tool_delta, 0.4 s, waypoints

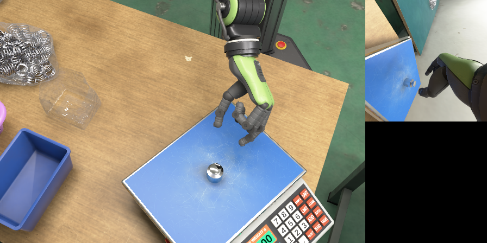R 87 652 330, -49 65 -57, 76 0 -66, 27, tips 15 18 124, 15 76 125, 6 43 74, -10 41 66. Camera 863, -1 88 47, 100 1 0

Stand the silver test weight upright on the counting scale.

R503483453498502499500t500500500i500500500m500500500r500500500
